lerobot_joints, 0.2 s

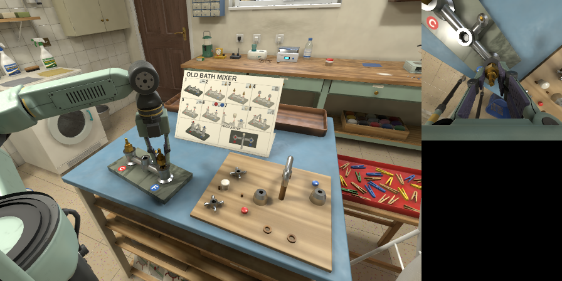R joints -77 105 75 120 70 96 -83, 609 97 118, 0 0 -100, 61 -79 0, 25. Torso joints 618. Base. Camera 216 -256 508, 76 35 -56, 40 -92 -4
{"j1.pos": -77.2, "j2.pos": 104.7, "j3.pos": 74.6, "j4.pos": 119.9, "j5.pos": 69.6, "j6.pos": 95.6, "j7.pos": -83.4, "grip.pos": 21, "t1.pos": 618.3, "forward.pos": 0.0, "left.pos": 0.0, "turn_left.pos": 0.0}

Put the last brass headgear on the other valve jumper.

{"j1.pos": -77.2, "j2.pos": 104.4, "j3.pos": 75.1, "j4.pos": 120.2, "j5.pos": 70.2, "j6.pos": 95.2, "j7.pos": -83.5, "grip.pos": 0, "t1.pos": 618.3, "forward.pos": -0.2, "left.pos": 0.2, "turn_left.pos": 0.0}
